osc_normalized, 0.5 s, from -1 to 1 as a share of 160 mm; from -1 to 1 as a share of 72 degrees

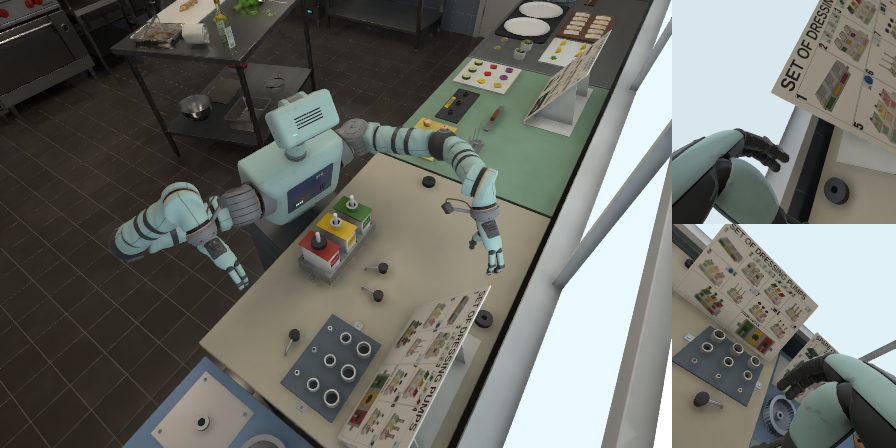R 337 -376 301, 0 0 -100, 100 -2 0, 57, tips 12 5 104, 20 74 105, 5 74 105. L 681 120 224, -1 0 -100, -95 33 1, 68, tips 12 1 104, 20 -80 106, 5 -80 105. Base. Camera 866 -466 1019, -51 38 -77, 66 75 -7

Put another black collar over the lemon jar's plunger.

[0.000, 0.000, 0.000, 0.000, 0.000, 0.000, -0.42, 0.000, 0.000, 0.000, 0.000, 0.000, 0.000, 0.000, 0.000, 0.000, 0.350, -0.088, -0.711, -0.003, 0.001, 0.016, -0.68, 0.000, 0.000, 0.000, 0.000, 0.000, 0.000, 0.000, 0.000, 0.000, 0.000, 0.000, 0.000]
